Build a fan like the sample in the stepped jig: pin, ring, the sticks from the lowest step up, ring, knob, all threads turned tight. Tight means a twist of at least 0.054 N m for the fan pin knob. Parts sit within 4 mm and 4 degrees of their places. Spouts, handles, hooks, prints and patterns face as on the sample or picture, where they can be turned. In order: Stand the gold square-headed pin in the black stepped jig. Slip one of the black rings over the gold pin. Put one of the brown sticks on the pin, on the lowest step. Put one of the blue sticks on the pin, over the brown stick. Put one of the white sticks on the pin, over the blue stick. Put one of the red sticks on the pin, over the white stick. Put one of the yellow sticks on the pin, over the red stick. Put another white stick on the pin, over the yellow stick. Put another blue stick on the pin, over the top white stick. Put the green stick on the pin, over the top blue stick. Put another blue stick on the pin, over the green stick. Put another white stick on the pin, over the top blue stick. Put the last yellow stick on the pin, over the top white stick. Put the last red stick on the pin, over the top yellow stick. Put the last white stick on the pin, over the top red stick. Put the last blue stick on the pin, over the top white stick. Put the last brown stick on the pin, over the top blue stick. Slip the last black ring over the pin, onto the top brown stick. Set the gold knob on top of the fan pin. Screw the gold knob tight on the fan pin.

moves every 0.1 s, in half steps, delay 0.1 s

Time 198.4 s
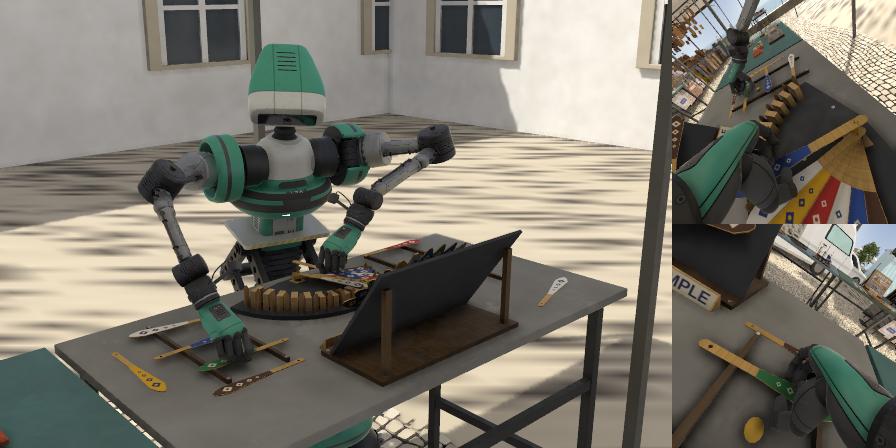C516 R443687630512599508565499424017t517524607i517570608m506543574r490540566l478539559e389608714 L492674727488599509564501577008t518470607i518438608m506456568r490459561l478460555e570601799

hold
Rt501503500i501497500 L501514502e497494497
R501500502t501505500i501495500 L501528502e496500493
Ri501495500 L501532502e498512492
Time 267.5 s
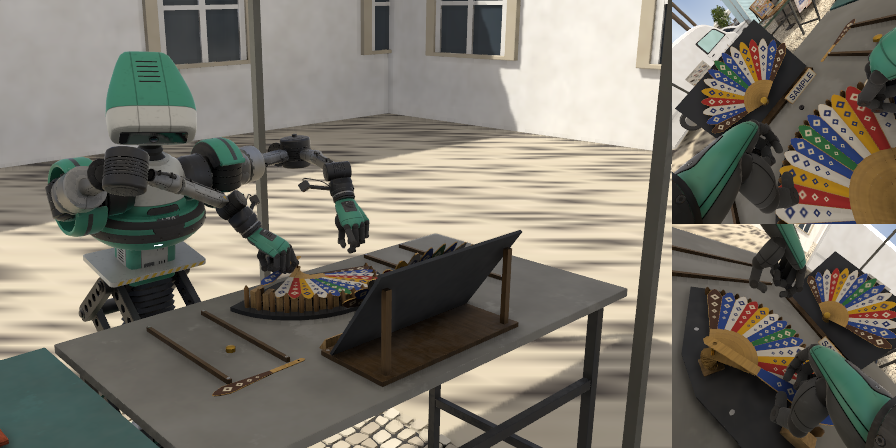C516 R461670716507599512596497471008t518530606i518562608m507543568r490541561l478540555e383588658 L503660730500600500465500594017t517476606i517430608m507457574r490459566l479461559e465612832

R501508502
R502506501
R501506498
R499504496
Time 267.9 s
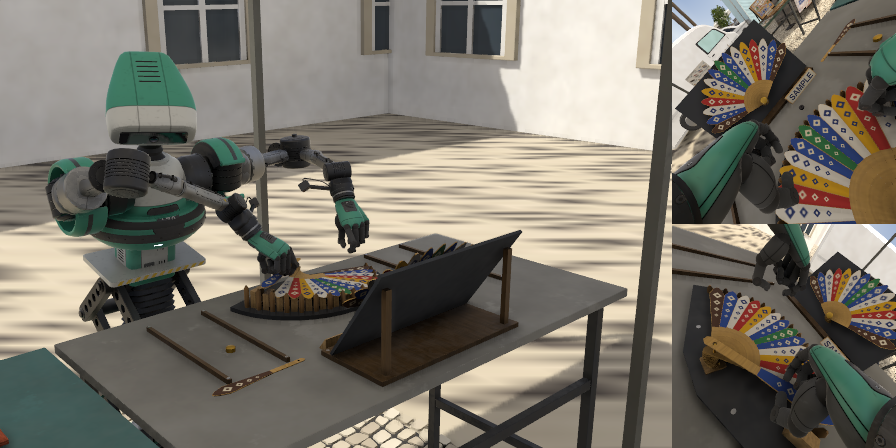C516 R461672716507599512596497471008t518530606i518562608m507543568r490541561l478540555e384589658 L503660730500600500465500594017t517476606i517430608m507457574r490459566l479461559e465612832

R498502501
R497500505
R501502504
R504502501
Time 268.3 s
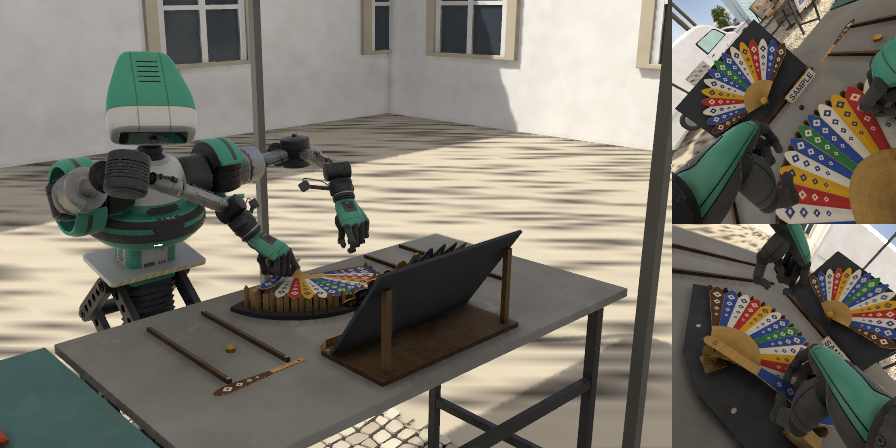C516 R461672717507599512596497471008t518530606i518562608m507543568r490541561l478540555e384590658 L503660730500600500465500594017t517476606i517430608m507457574r490459566l479461559e465612832

R501502498
hold
hold
hold
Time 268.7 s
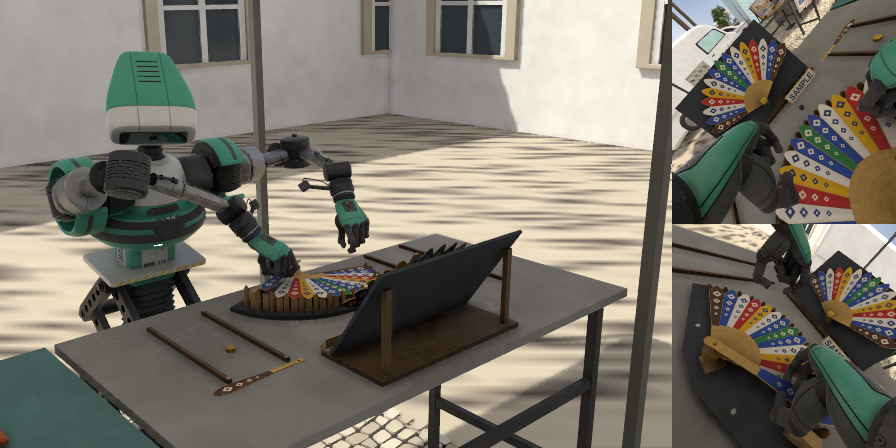C516 R461673716507599512596497471008t518530606i518562608m507543568r490541561l478540555e384590658 L503660730500600500465500594017t517476606i517430608m507457574r490459566l479461559e465612832

hold
R498510501
R498518501
R498516501t499501499r500500499
hold
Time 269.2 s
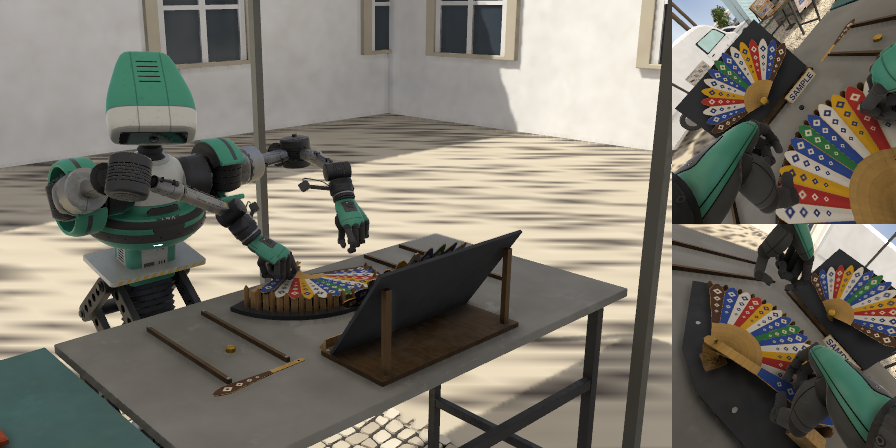C516 R461675717507599512596497471008t518530606i518562608m507543568r490541561l478540555e385592658 L503660730500600500465500594017t517476606i517430608m507457574r490459566l479461559e465612832

R498500501
hold
hold
hold
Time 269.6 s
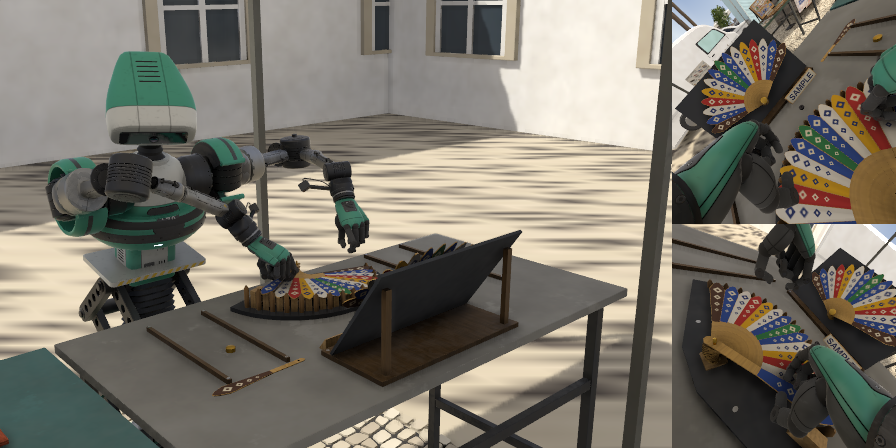C516 R461675717507599512596497471008t518529606i518562608m507543568r490541560l478540555e385592658 L503660730500600500465500594017t517476606i517430608m507457574r490459566l479461559e465612832

R500500500i500498499
R500502500t500501500i500499500
Rt500499500i500501500
R499496498t500498500i500502500
R498476494t500497500i500503500e489480499
